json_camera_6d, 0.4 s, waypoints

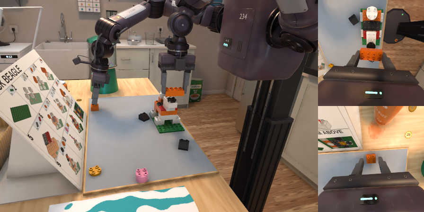R -268 -29 898, -25 91 34, -28 -40 87, 44. L 51 -55 731, -5 91 40, 98 -4 21, 62. Base. Camera 410, 5 -91 -41
{"right": {"position": [-0.268, -0.029, 0.898], "rotation": [-0.926, -0.121, -0.359, -0.284, -0.404, 0.869], "gripper": 0.044}, "left": {"position": [0.051, -0.055, 0.731], "rotation": [-0.210, -0.404, 0.890, 0.976, -0.038, 0.214], "gripper": 0.062}, "base": [0.000, 0.000, 0.000]}

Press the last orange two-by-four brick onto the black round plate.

{"right": {"position": [-0.269, -0.028, 0.899], "rotation": [-0.926, -0.120, -0.359, -0.284, -0.405, 0.869], "gripper": 0.044}, "left": {"position": [0.039, -0.060, 0.777], "rotation": [-0.264, -0.401, 0.877, 0.963, -0.064, 0.260], "gripper": 0.053}, "base": [0.000, 0.000, 0.000]}
